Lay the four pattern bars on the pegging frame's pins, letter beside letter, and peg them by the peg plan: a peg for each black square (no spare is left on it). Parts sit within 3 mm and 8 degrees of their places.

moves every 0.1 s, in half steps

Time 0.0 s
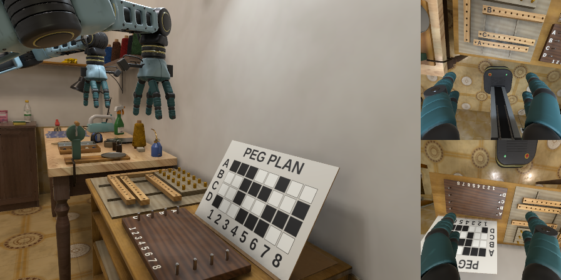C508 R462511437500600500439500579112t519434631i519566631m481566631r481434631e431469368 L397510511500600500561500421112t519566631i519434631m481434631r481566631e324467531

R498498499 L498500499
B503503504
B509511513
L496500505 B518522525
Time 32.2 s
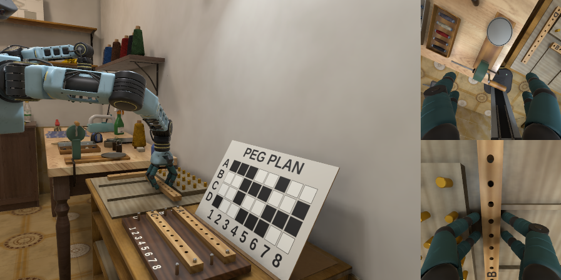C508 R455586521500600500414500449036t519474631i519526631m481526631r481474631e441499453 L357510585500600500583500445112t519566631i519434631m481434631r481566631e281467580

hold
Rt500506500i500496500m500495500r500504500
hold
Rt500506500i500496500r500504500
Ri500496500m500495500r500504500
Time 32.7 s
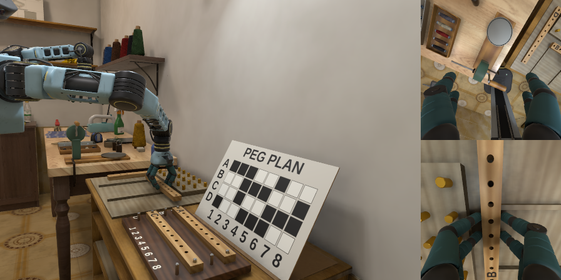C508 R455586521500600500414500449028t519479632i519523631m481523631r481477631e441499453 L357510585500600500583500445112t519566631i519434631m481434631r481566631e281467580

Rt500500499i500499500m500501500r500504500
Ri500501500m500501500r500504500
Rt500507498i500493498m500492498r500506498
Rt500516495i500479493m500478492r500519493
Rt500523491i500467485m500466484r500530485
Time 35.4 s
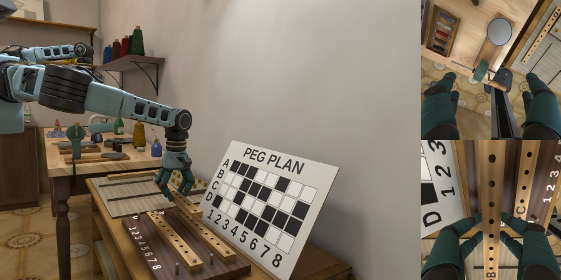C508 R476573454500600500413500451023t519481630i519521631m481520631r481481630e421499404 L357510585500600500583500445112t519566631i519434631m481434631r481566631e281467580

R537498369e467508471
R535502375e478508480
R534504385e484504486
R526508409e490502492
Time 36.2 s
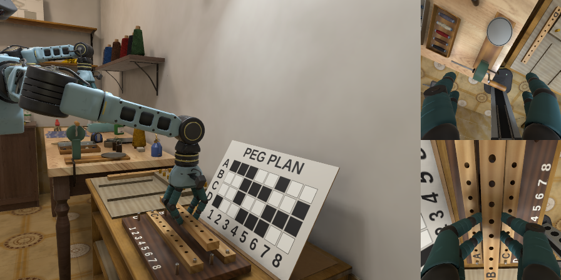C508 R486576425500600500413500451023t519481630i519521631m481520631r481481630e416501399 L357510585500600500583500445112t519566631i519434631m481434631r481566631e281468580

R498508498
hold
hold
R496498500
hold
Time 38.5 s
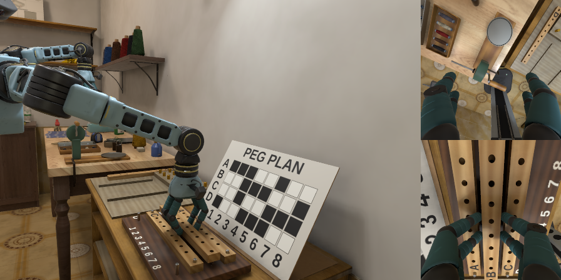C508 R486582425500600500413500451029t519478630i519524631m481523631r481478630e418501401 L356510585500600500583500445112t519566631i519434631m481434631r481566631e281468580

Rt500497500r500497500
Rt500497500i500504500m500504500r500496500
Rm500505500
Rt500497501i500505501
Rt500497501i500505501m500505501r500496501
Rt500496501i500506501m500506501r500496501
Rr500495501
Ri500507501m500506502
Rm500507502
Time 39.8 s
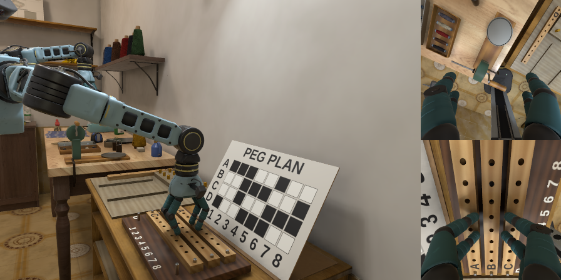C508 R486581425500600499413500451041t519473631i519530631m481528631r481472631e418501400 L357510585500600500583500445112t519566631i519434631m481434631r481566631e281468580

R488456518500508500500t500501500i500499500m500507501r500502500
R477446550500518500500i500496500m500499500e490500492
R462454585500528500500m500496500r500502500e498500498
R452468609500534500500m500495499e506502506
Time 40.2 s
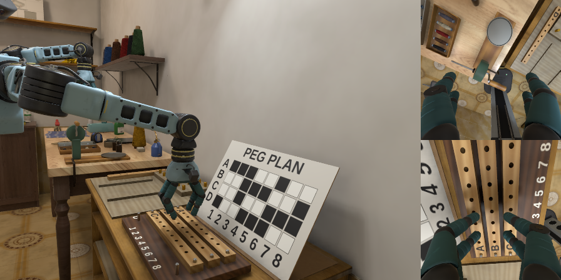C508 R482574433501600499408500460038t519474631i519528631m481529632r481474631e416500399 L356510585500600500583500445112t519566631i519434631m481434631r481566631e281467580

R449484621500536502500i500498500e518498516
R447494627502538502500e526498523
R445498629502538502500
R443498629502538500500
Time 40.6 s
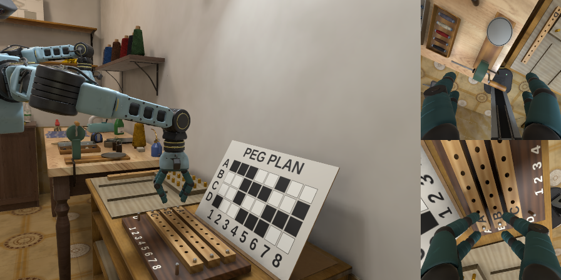C508 R474573454500600499402500481036t519474631i519527631m481526631r481474631e419500402 L357510585500600500583500445112t519566631i519434631m481434631r481566631e281467580

R443498629502538500500r500499500
R443498627502538502500
R443498629502538502500
R445498629502538502500
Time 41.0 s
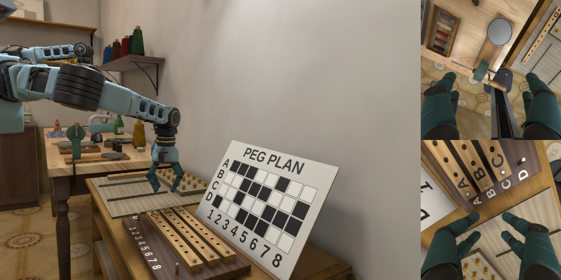C508 R465572476500600499400500503036t519474631i519526631m481526631r481474631e427498410 L357510585500600500583500445112t519566631i519434631m481434631r481566631e281467580

R445498629502538500500
R445498627502538500500
R443498627502538500500
R443498627502538500500
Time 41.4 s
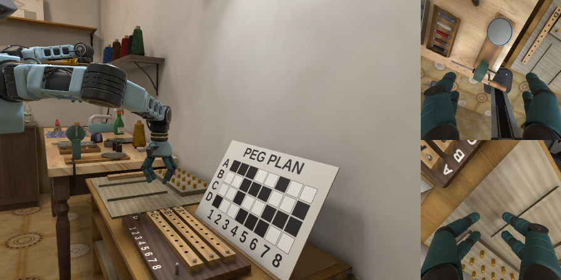C508 R456572497500600499403500525036t519474631i519526631m481526631r481473631e435496424 L357510585500600500583500445112t519566631i519434631m481434631r481566631e281467580

R443498627502538500500e536486613 Le502502500
R445498627502538500500
R445498627502538500500
R445498627502538500500
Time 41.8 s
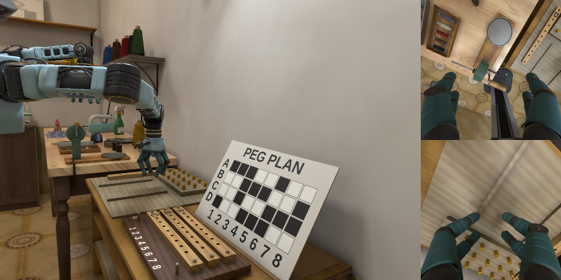C508 R447573518500600499411501545036t519474631i519526631m481526631r481473631e441494443 L357510585500600500583500445112t519566631i519434631m481434631r481566631e281467580

R445498627502538500500
R445498627502538500500
R445498627502538500500
R445498629502538500500e473504629
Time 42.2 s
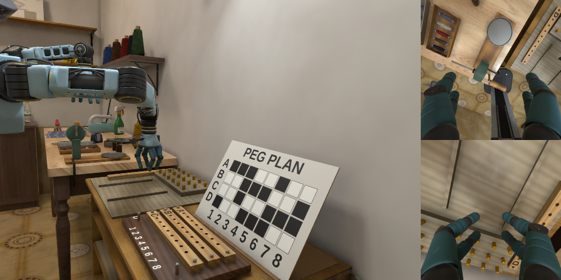C508 R438573540500600499423501564036t519474631i519526631m481526631r481473631e440494464 L357510585500600500583500445112t519566631i519434631m481434631r481566631e281467580

R445498629502538500500e461504629
R445500627502538500500
R446506621502536498500
R452518609504534498500
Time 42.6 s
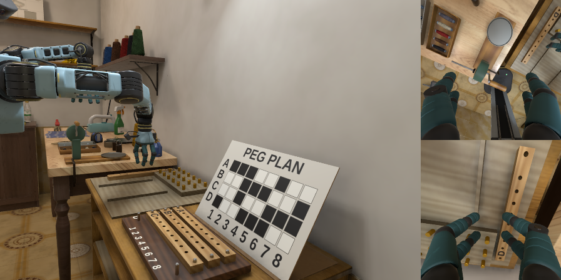C508 R429573561500600498438501579036t519474631i519526631m481526631r481473631e432496485 L356510585500600500583500445112t519566631i519434631m481434631r481566631e281467580

R462528585504528498500
R477534552504520500500
R490532524502512500500
R498528506
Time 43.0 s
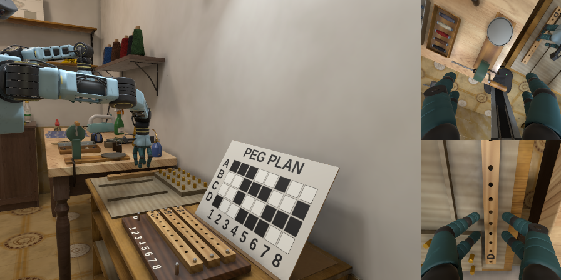C508 R425579570499600499448500585036t519474631i519526631m481526631r481473631e424500496 L356510585500600500583500445112t519566631i519434631m481434631r481566631e281467580

R500518500
R500512498
hold
hold
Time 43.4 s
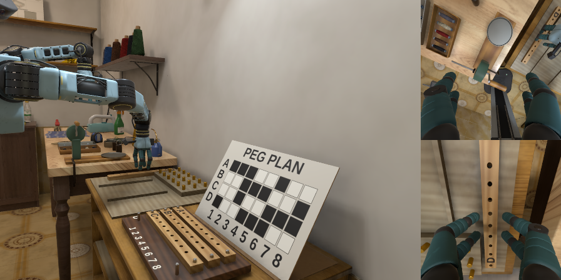C508 R425581570500600500448500585036t519474631i519526631m481526631r481473631e424502497 L356510585500600500583500445112t519566631i519434631m481434631r481566631e281467580

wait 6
R500498496
hold
hold
hold
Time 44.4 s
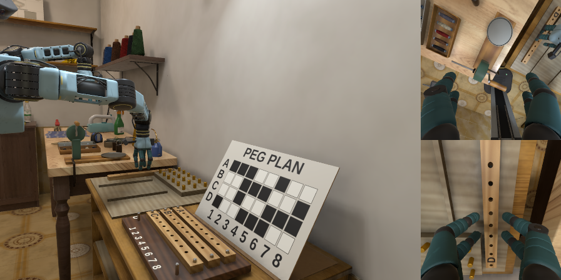C508 R426581570500600500448500585036t519474631i519526631m481526631r481473631e424502497 L356510585500600500583500445112t519566631i519434631m481434631r481566631e281467580

R498512496
R500524496
R500532496
R500532496
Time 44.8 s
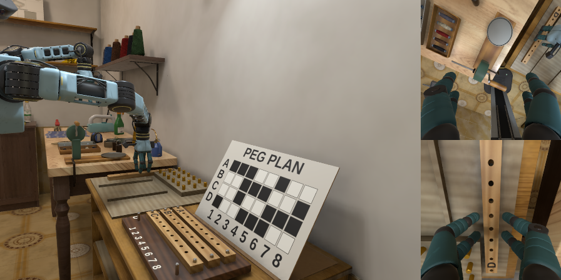C508 R426584570500600500448500585036t519474631i519526631m481526631r481473631e423503497 L356510585500600500583500445112t519566631i519434631m481434631r481566631e281467580

R498528496
R498520498
R498514498
hold
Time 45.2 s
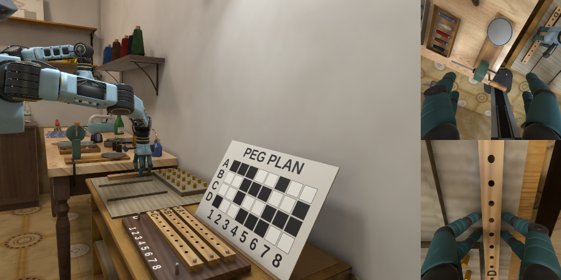C508 R426588570500600500448500586036t519474631i519526631m481526631r481473631e422506498 L356510585500600500583500445112t519566631i519434631m481434631r481566631e281467580

hold
hold
Rt500505500i500494500m500496500r500504500
hold
Rt500505500m500496500r500504500
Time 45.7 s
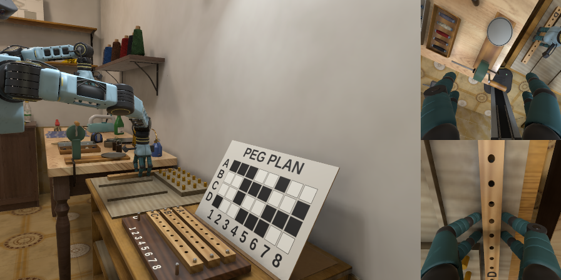C508 R426589569500600500448500585029t519477631i519523631m481524631r481476631e422506498 L356510585500600500583500445112t519566631i519434631m481434631r481566631e281467580

Rt500505500i500499500m500496500r500504500
Rt499500500m500496500r500504500
Rm500501500r500504500
Rt500502499i500498499m500499500r500501500
Rt501511497i500484495m500486496r500513496
Rt501519493i500472488m500473489r500526489
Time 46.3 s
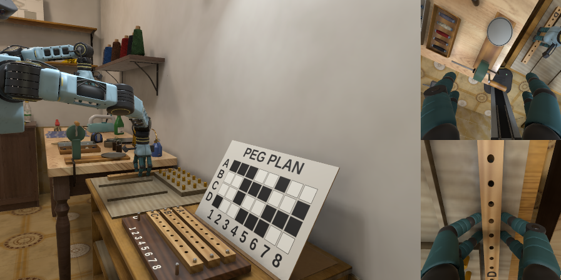C508 R426589569500600500448500585026t518480631i519522631m481522631r481479631e422506498 L356510585500600500583500445112t519566631i519434631m481434631r481566631e281467580

Rt500524489i500464481m500465482r500534482
Ri500465482
hold
Rt500522490r500532483
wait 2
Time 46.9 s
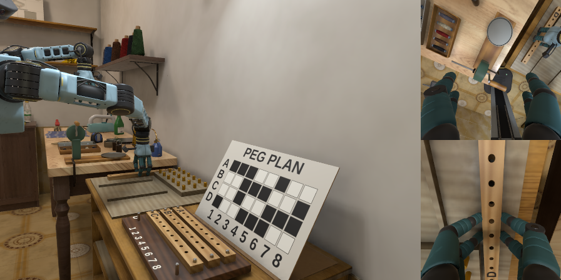C508 R426589569500600500448500585023t519481630i519521631m481521631r481481630e422506498 L356510585500600500583500445112t519566631i519434631m481434631r481566631e281467580

R498486498
R498474498
R500456498
R500442492500498500500
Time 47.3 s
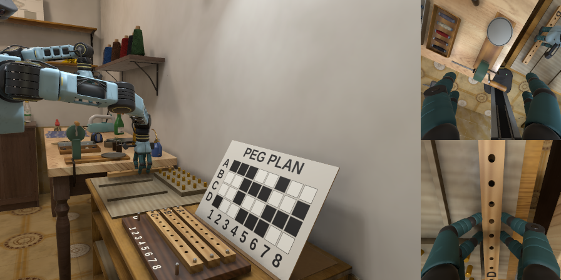C508 R426584570500600500448500585023t519481630i519521631m481521631r481481630e423504497 L356510585500600500583500445112t519566631i519434631m481434631r481566631e281467580

R507430470500488500500
R515428440500478500500
R524442405500470500500
R532462381500466500500
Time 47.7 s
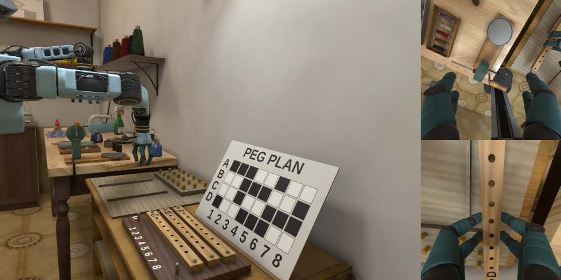C508 R428575562500600501440500580023t519481630i519521631m481521631r481481630e431497488 L356510585500600500583500445112t519566631i519434631m481434631r481566631e281467580

R535482367498462500500
R535492363498462500500
R535498361498462502500
R535500361498462502500e523492373 Le504500500
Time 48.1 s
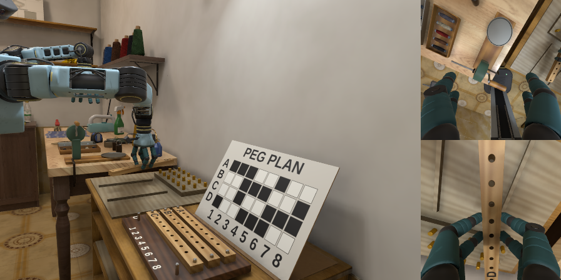C508 R435572538501600501423500563023t519482630i519521631m481521631r481481630e440494467 L356510585500600500583500445112t519566631i519434631m481434631r481566631e281467580

R535500359498462502500
R535500361498462500500
R533500361498462500500
R533500361496462500500
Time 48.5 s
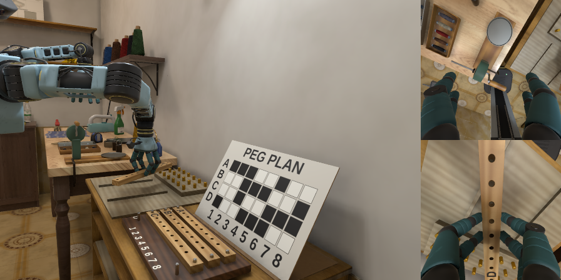C508 R440572518500600501412500548023t519482630i519521631m481521631r481481630e441494444 L357510585500600500583500445112t519566631i519434631m481434631r481566631e281467580

R533500361496462500500
R535500361498462500500
R535498361498462500500
R535498361498462500500
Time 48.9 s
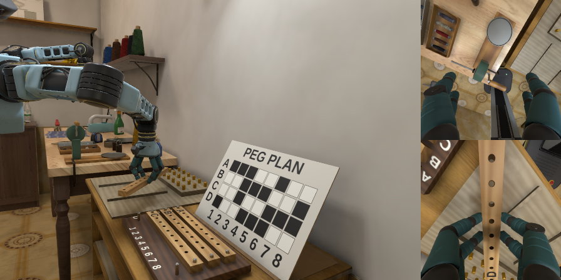C508 R446573495500600501404500527023t519482630i519521631m481521631r481481630e434496422 L357510585500600500583500445112t519566631i519434631m481434631r481566631e281467580

R535498361498462500500
R535500361498462500500e424522404
R533500361498462500500e422520416
R533500361498462500500e418518422
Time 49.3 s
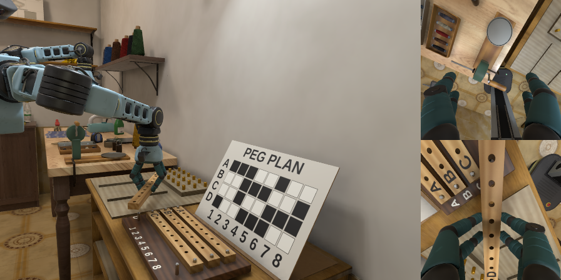C508 R453572470500600501400500503023t519482630i519521631m481521631r481481630e422500404 L357510585500600500583500445112t519566631i519434631m481434631r481566631e281467580

R535500361498462500500e423512436
R535500359498462498500e427504445
R535498361498462498500e433500455
R535498361498462498500e439500463
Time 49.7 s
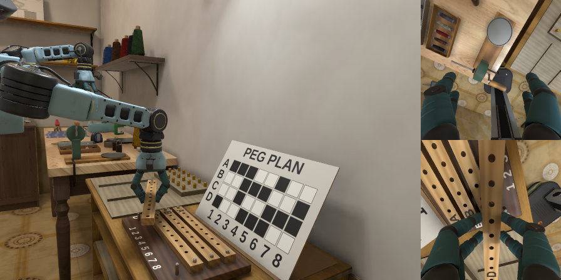C508 R460573447500600501402500481023t519482630i519521631m481521631r481481630e409501394 L357510585500600500583500445112t519566631i519434631m481434631r481566631e281467580

R535498361498462498500e447498471
R533500361498462500500e454500477
R531502369498464498500
R530504381498468498500
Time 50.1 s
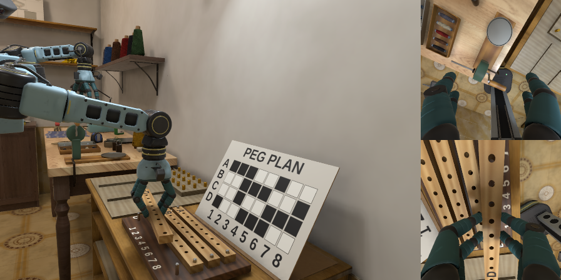C508 R465573426500600501408500461023t519482630i519521631m481521631r481481630e400501389 L357510585500600500583500445112t519566631i519434631m481434631r481566631e281467580

R522510410498476498500
R515514436498482500500t499521491i501465482m501466482r501532483
R507516464
R502514484
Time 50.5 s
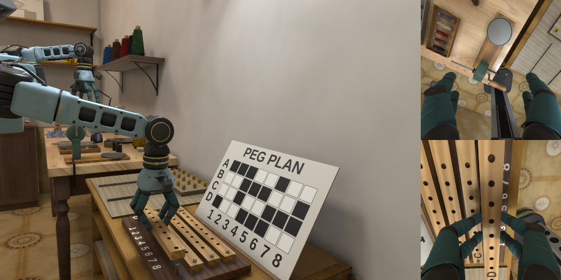C508 R468575416499600501412500452023t518481630i519521631m481521631r481481630e399501389 L357510585500600500583500445112t519566631i519434631m481434631r481566631e281467580

R500510494
R498506498
hold
hold
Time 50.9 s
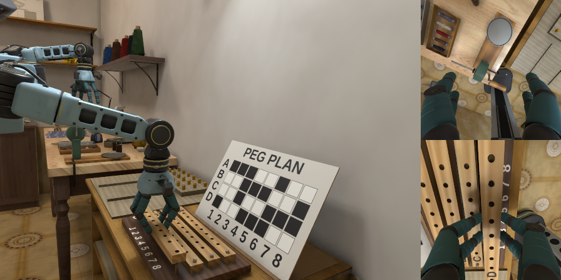C508 R468577415499600500412499452023t518481630i519521631m481521631r481481630e400501389 L357510585500600500583500445112t519566631i519434631m481434631r481566631e281467580

R496498500500500498500
hold
hold
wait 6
R498500502
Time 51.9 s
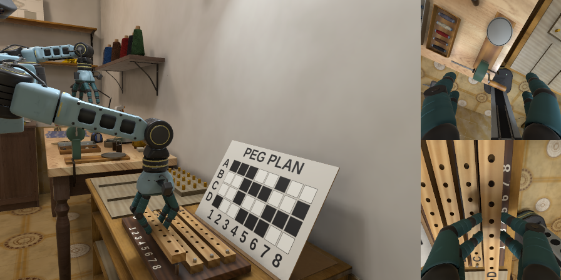C508 R468577415500600500412500452023t518481630i519521631m481521631r481481630e399501389 L357510585500600500583500445112t519566631i519434631m481434631r481566631e281467580

R498504502
R498506502
R498508500e504506502
R498510500e502510502
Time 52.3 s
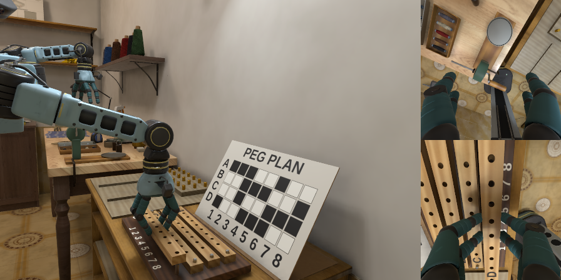C508 R468578415500600500412500452023t518481630i519521631m481521631r481481630e400501389 L357510585500600500583500445112t519566631i519434631m481434631r481566631e281467580

R498510500
R496510500
R496510498
R498512500
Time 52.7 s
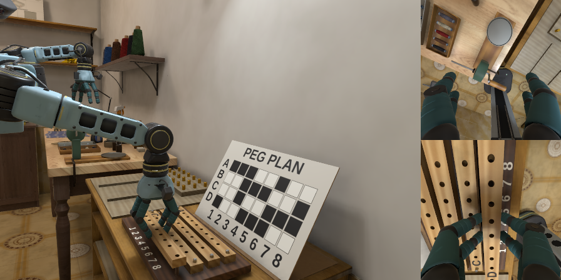C508 R468580415500600500413500452023t518481630i519521631m481521631r481481630e400502389 L356510585500600500583500445112t519566631i519434631m481434631r481566631e281467580

R498514500
R498510500t500511496i501481493m501481493r501517493
Rt501500500i500501500m500499500r500499500
Rt500498500i500502500m500502500r500498500
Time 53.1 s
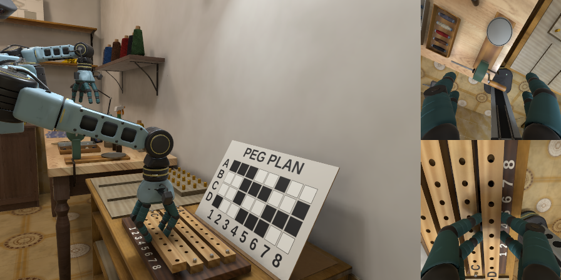C508 R468582415500600500413500452025t518481630i519522631m481522631r481481630e400502390 L357510585500600500583500445112t519566631i519434631m481434631r481566631e281467580

Rt500496500i500504500m500504500r500496500
Ri500503500m500503500r500496500
Rt500497500
hold
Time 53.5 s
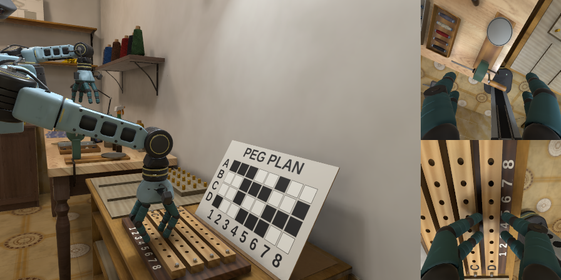C508 R468582415500600500412500452032t518478630i519526631m481525631r481478630e400502390 L356510585500600500583500445112t519566631i519434631m481434631r481566631e281467580

Rt500497501r500496501
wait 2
R500480500t500502501i500495500m500495500r500502501
R500460504500502500500t500503501
R500438520504516502500i500495500m500495500
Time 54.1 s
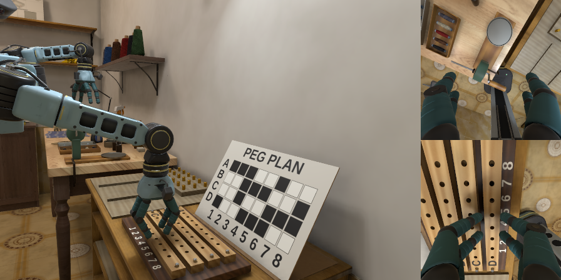C508 R469579416500600500412500452026t518479631i519522631m481522631r481479631e400502389 L357510585500600500583500445112t519566631i519434631m481434631r481566631e281467580

R503428542508530504500t500508497i500487496m500487496r500512496e504500502
R505438570512540506500t500501500i500498500m500498500r500501500
R510456590514544506500
R512476604514546504500
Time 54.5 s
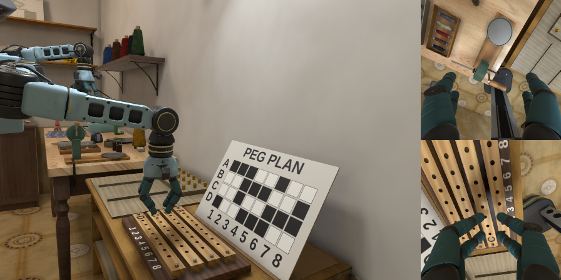C508 R470569427498600507404500473020t518482631i519518631m481518631r481482631e402501390 L356510585500600500583500445112t519566631i519434631m481434631r481566631e281467580

R512488610514546504500
R512494612514546502500e543508525
R510496612514546502500m500501500e543510527
R510498612514546500500
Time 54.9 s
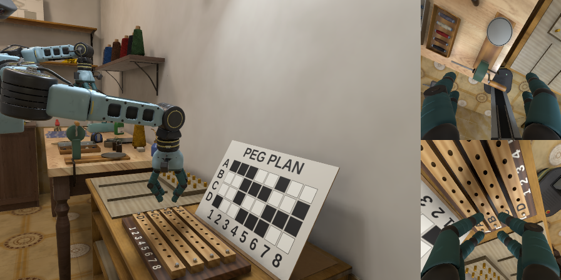C508 R472569446500599514400500499022t518481631i519519631m481519631r481480631e409502394 L357510585500600500583500445112t519566631i519434631m481434631r481566631e281467580

R510498610514546498500
R510498610516546498500
R510498612516546496500
R510498612516546496500e543498537
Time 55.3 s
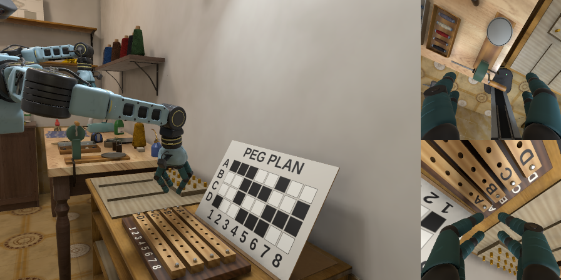C508 R475569465506598521403500526022t518481631i519519631m481520631r481480631e416501399 L357510585500600500583500445112t519566631i519434631m481434631r481566631e281467580

R510498612514546494500
R510498612514546494500
R510498612514546494500
R508498610514546492500
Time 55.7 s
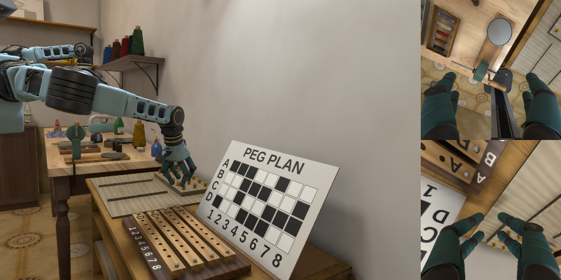C508 R477569483515596525414500551022t518481631i519519631m481520631r481480631e424500407 L357510585500600500583500445112t519566631i519434631m481434631r481566631e281467580

R508498612514546492500
R508498612512546490500
R508500612512546490500
R508506610512546490500
